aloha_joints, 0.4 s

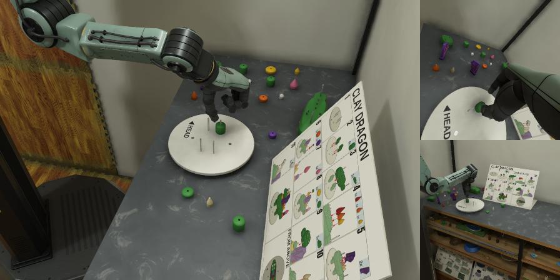R joints 44 15 82 32 -79 -61, 538 -288 87, 0 0 -100, 96 27 0, 21, tips 20 29 149, 20 84 150, 8 52 89, -13 49 79. Torso joints 778. Base. Camera 251 -992 715, 24 68 -69, 94 -34 -1
[0.775, 0.263, 1.438, 0.559, -1.378, -1.071, 0.18, 0.020, 0.029, 0.149, 0.020, 0.084, 0.150, 0.008, 0.052, 0.089, -0.013, 0.049, 0.079, 0.778, 0.000, 0.000, 0.000]

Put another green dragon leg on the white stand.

[0.590, 0.308, 1.428, 0.472, -1.288, -0.830, 0.18, 0.020, 0.028, 0.149, 0.020, 0.084, 0.150, 0.008, 0.053, 0.089, -0.014, 0.048, 0.080, 0.778, 0.000, 0.000, 0.000]
